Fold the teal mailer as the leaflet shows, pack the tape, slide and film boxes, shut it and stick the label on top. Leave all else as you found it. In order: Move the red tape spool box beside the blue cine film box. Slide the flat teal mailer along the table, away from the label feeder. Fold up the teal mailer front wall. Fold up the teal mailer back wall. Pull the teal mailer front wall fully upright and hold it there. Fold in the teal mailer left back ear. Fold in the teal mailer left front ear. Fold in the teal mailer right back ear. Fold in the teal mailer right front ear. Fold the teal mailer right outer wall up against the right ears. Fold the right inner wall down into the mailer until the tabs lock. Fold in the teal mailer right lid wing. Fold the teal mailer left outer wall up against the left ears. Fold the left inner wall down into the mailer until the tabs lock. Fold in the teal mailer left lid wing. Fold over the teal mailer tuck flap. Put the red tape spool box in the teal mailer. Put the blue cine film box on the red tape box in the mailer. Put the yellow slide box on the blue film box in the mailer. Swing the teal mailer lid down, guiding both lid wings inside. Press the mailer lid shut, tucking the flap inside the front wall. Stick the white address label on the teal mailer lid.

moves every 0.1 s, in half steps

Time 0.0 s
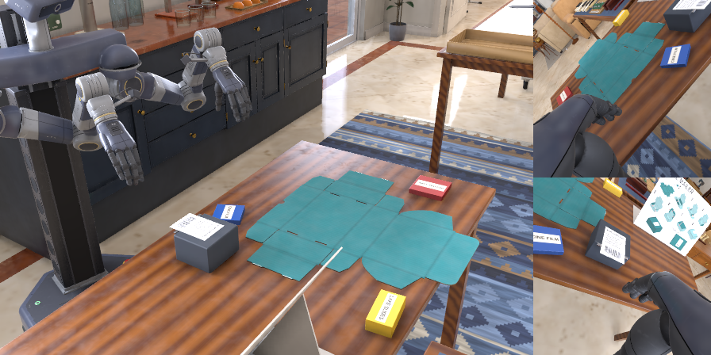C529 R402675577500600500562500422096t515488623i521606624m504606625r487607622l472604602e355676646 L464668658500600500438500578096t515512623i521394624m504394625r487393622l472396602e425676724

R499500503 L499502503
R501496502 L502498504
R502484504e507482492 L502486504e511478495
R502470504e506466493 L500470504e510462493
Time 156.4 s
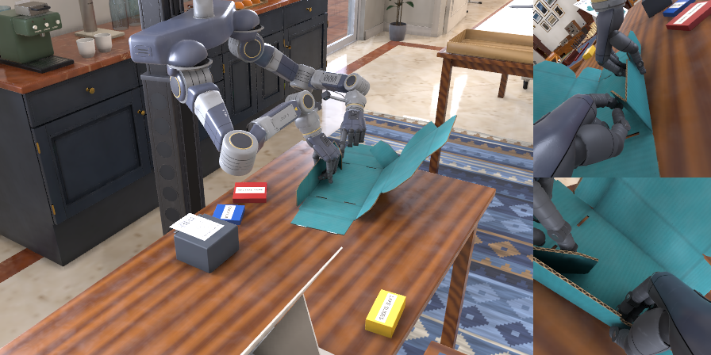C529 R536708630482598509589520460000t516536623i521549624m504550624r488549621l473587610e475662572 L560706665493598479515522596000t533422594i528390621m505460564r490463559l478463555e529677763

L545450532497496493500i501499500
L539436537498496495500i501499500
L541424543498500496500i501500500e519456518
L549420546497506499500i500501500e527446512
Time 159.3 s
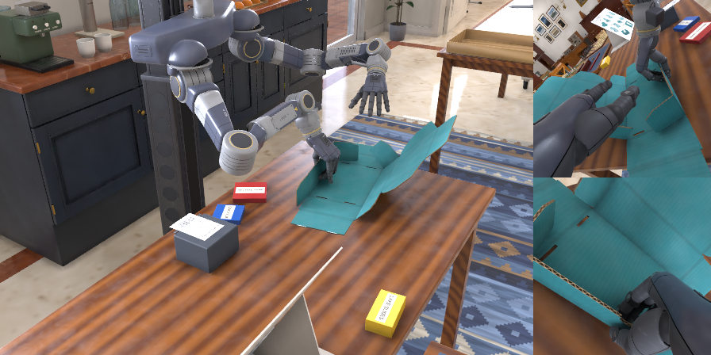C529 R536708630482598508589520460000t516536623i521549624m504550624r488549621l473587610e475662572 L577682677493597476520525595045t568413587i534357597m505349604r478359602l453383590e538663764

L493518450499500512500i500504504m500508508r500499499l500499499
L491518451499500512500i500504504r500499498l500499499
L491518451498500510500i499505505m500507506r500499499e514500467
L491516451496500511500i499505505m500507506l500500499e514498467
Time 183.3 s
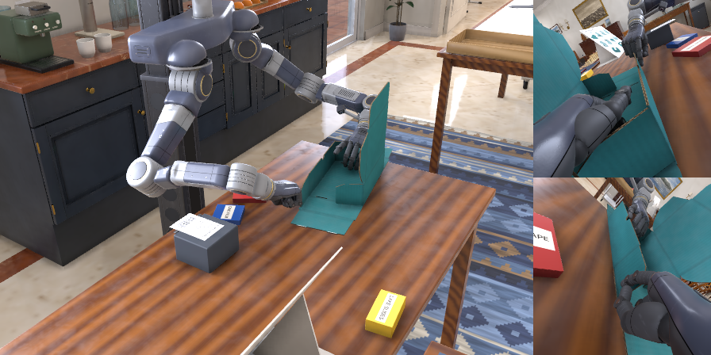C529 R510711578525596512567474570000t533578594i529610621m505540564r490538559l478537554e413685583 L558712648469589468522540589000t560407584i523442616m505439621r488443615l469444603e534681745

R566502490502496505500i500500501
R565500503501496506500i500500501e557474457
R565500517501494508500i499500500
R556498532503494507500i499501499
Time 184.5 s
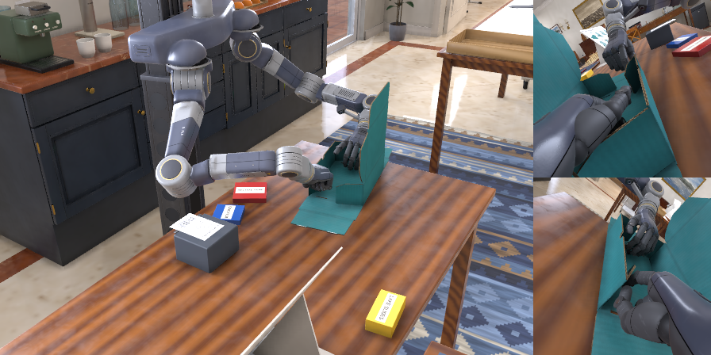C529 R527709597509598519562479576000t533578594i528610621m505540564r490538559l478537554e435678572 L558712648469589467521540589000t560407584i523442616m505439621r488443615l469444603e534680745

R512478459498504495500
R508464455498504495500i501501500
R500454456498504495500e495472480
R491450451498502495500e491468480
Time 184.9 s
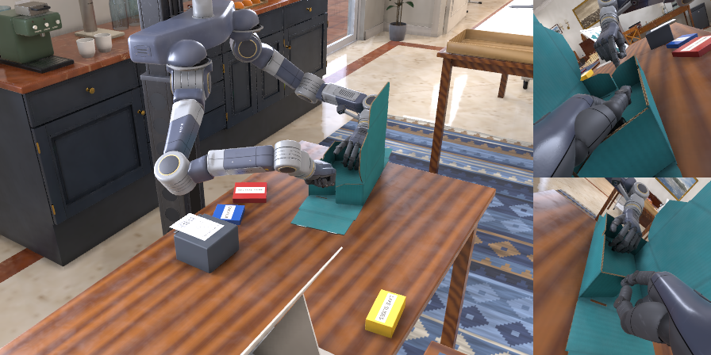C529 R529700587514598517563478574000t533578594i529611621m505540564r490538559l478537554e435675569 L558712648469589467522540589000t560407584i523442616m505439621r488443615l469444603e534681745

R486456445498500496500i500499501e493470484
R477478429500494500500e500472485
R469500417499488503500e506472484
R470510419499486503500i500499500e510472484
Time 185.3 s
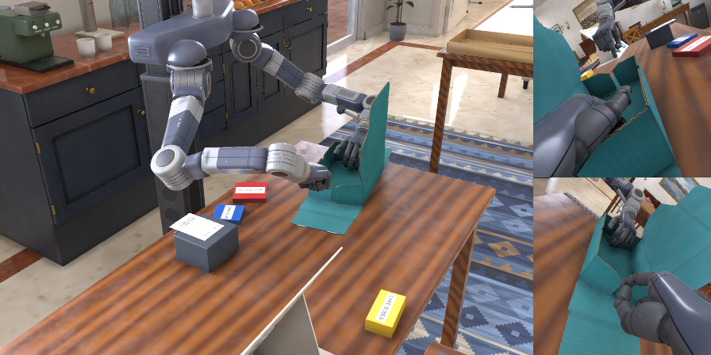C529 R524695573514598517560478577000t533578594i529610622m505540564r490538559l478537554e434669566 L558712648469589467521540589000t560407584i523442616m505439621r488443615l469444603e534681745

R475510435499488503500
R485506463498492501500
hold
hold
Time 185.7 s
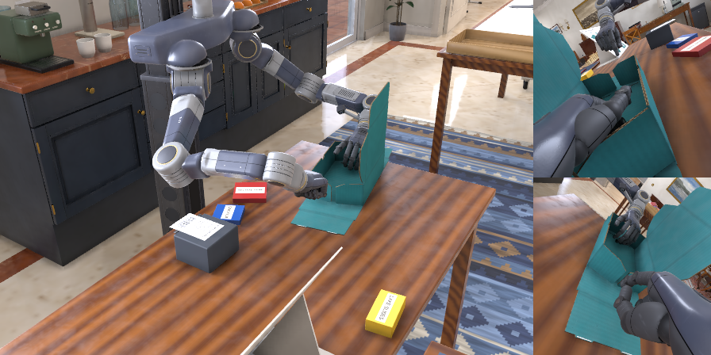C529 R520696564512598517555479581000t533578594i529610622m505540564r490538559l478537554e436666564 L558712648469589467521540589000t560407584i523442616m505439621r488443615l469444603e534681745

hold
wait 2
Rt499495506i498500500
Rt497475522i494499501m500501503r500500501
Rt491439532i491497502m501501505r500500502l501501501
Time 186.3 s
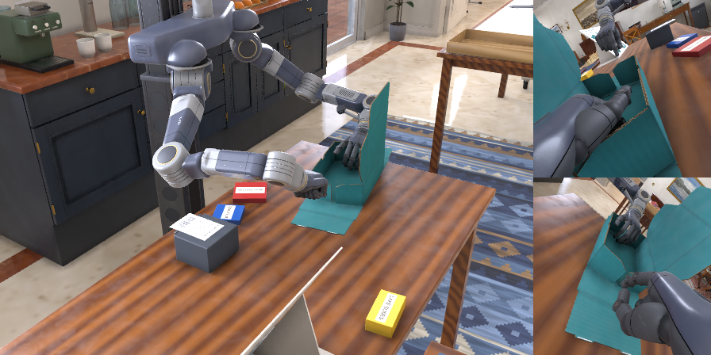C529 R520696564512598517555479581000t533575598i528610622m505540564r490538559l478537554e436666564 L558712648469589467522540589000t560407584i523442616m505439621r488443615l469444603e534681745

Rt488427522i492496502m501503508r500501505l501501503
Rt486441506i492497501m501502506r500501504
Rt490465496m500502505l500501504
Rr500501501
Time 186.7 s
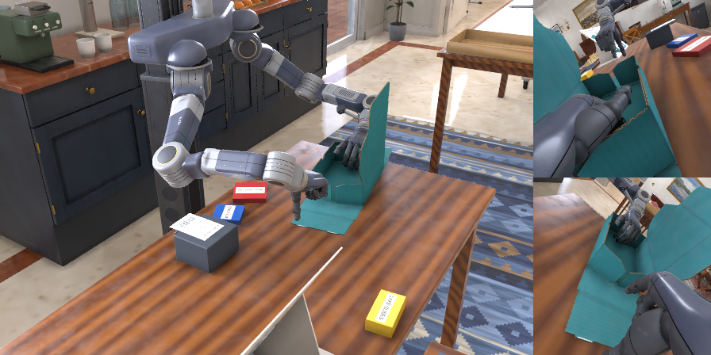C529 R520696564512598517555479581065t517495625i516606623m506543573r490539564l479538558e436666564 L558712648469589467521540589000t560407584i523442616m505439621r488443615l469444603e534681745

Rt498493498r500501501l500501501
Rr500501501l501500500
R503504501t499505501i500493502r500501502
R514524502499496503500t500515501i500484501
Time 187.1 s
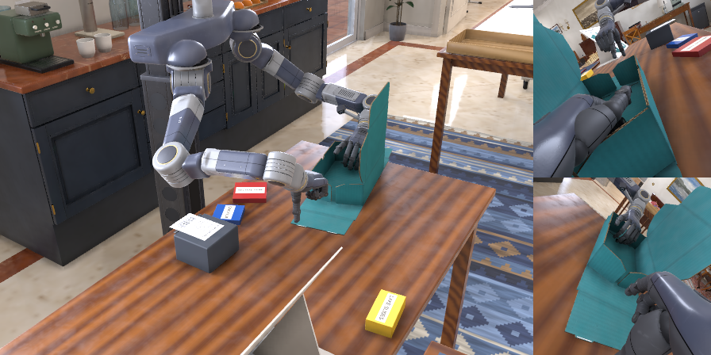C529 R521697564512598517555479581065t515492624i515601625m506543574r490540566l479539559e436666564 L558712648469589467521540589000t560407584i523442616m505439621r488443615l469444603e534681745

R529550502499492503500t500515499i500484498
R539566504498488501500t500512495i500488492
R539568504498488501500t500508492e550504504
R528556505t500503494i500496492e534502502
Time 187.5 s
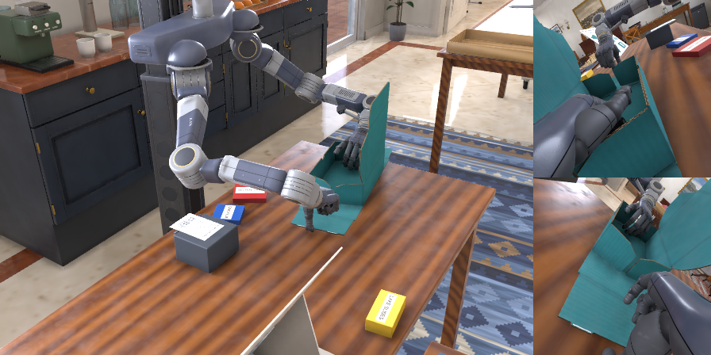C529 R527709565509598517549480585041t515508620i515585618m506543574r490540566l479539559e446668565 L558712648469589467522540589000t560407584i523442616m505439621r488443615l469444603e534681745

R513538505497498499500t500503494
R502522505t499505498i500496499r500500499
R502518505t498501498i500500499r499500500
Rt500500498r499500500
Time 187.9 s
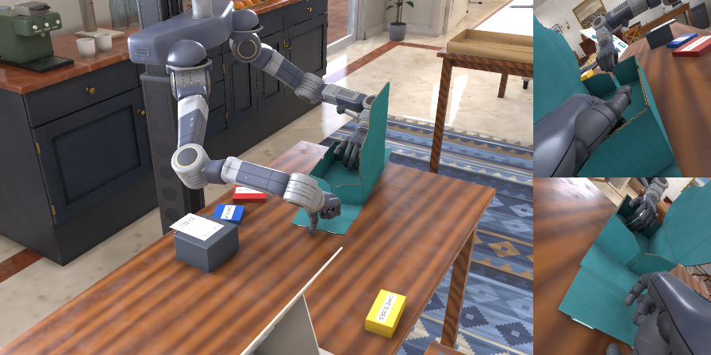C529 R529712565509598515548482586035t515512613i515581614m506543574r490540566l479539559e447668566 L558712648469589467521540589000t560407584i523442616m505439621r488443615l469444603e534681745

Rr500500501
Rr501500500
Rt500499501
hold
Rt500498502
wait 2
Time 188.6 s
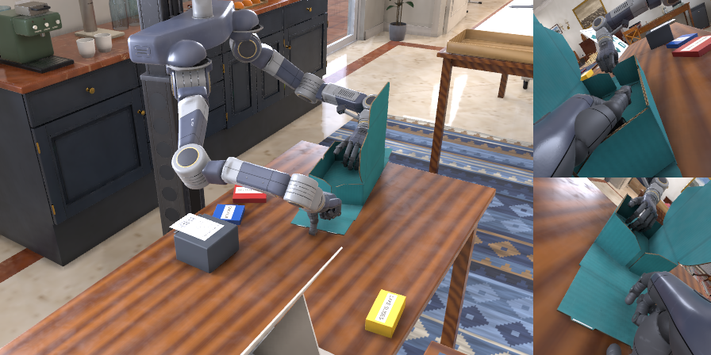C529 R529713565509598516548482586036t515512611i515582613m506543574r491540566l479539559e447668566 L558712648469589467522540589000t560407584i523442616m505439621r488443615l469444603e534681745

R503510507
R506510513t500498502
R506510519
R507510521
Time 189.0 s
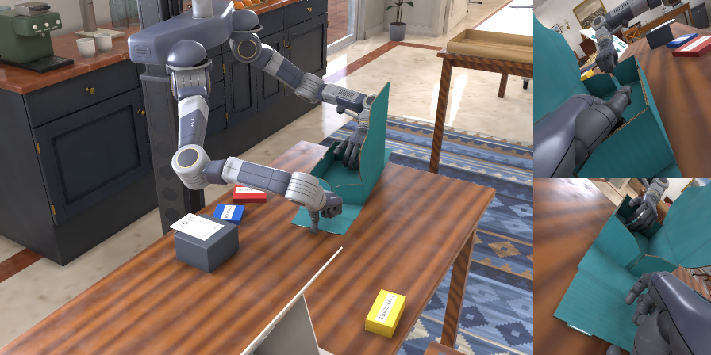C529 R530713567509598515548482586037t514511612i515582613m506543574r491540566l479539559e447669566 L558712648469589467522540589000t560407584i523442616m505439621r488443615l469444603e534681745

R509510520t501499502
R508512518
R507512515
R503512512t502501501
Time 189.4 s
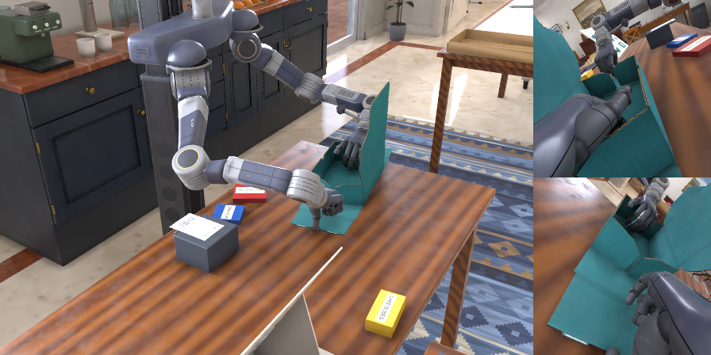C529 R531712569509598515548483586039t514508613i515582613m506543574r491540566l479539559e448669566 L558712648469589468521540589000t560407584i523442616m505439621r488443615l469444603e534681745

R502506510508498499500t502503501
R502496510512498497500
R502486510518500492500t502504500
R501476508525500487500t502505499
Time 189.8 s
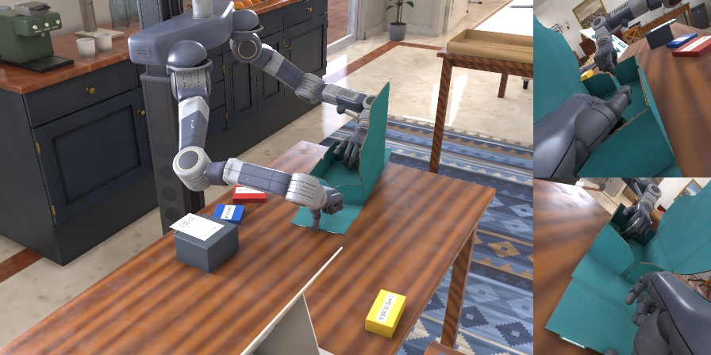C529 R531710569513596523547474584041t515507615i515582613m506543574r491540566l479539559e448670567 L558712648469589468522540589000t560407584i523442616m505440621r488444615l469444603e534681745

R502466510527500486500t502507498
R505464515525500487500t502508498
R509464525519498489500t502509497e499502503
R513466534515498493500e498498501
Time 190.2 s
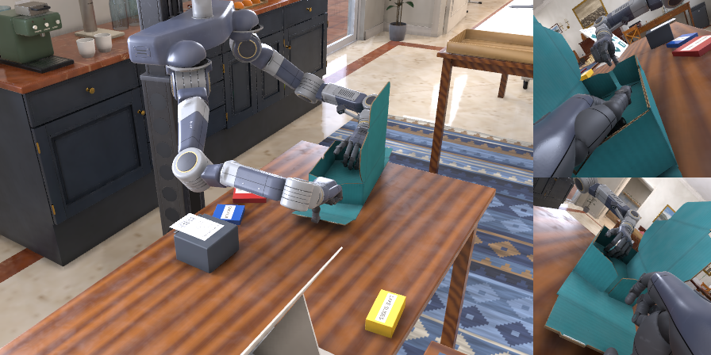C529 R532701570521591536544458579039t516508614i515582613m506543574r491540566l479539559e448671567 L558712648469589468521540589000t560407584i523442616m505442619r488446614l469444603e534681745

R516470541509498496500t501509496
R517478543t501508497 Lm500497504
R509498525499500503500t500507498
R498520496491500509500
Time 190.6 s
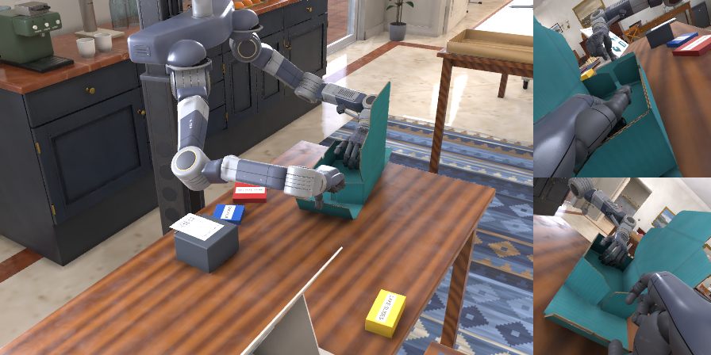C529 R533697574520591535545459580032t515516609i515582613m506543574r491540566l479539559e447670567 L558713648469589468521540589000t560407584i523442616m505442619r488446614l469444603e534681745

R489530476485498511500t500501501
R486530469484498509500t500500502
R484524465487500506500t500498502
R483518462491502504500t500496502
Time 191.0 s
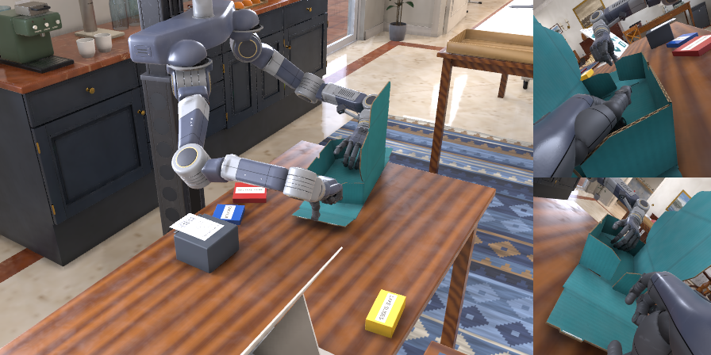C529 R530703567515596526546471584033t515515612i515582613m506543574r491540566l479539559e448668566 L558713648469589468521540589000t560407584i523442616m505442619r488446614l469444603e534681745

R488510473495500504500t500496501
R495504489
hold
hold
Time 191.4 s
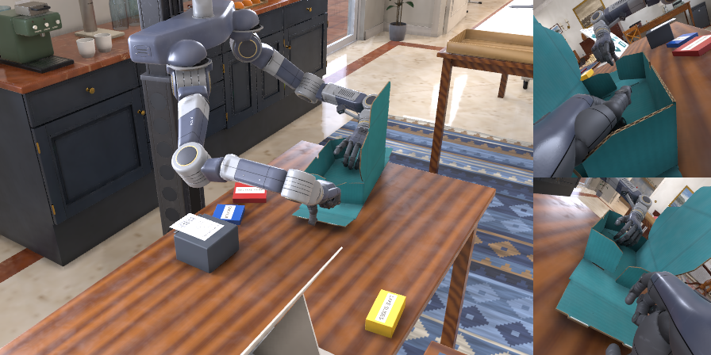C529 R529703564513596524547472584036t515512612i515582613m506543574r491540566l479539559e448667565 L558713648469589467521540589000t560407584i523442616m505442619r488446614l469444603e534681745

R486496517488516503500e449504499
R472488535479534507500
R458480552477540508500
R452478563479540507500
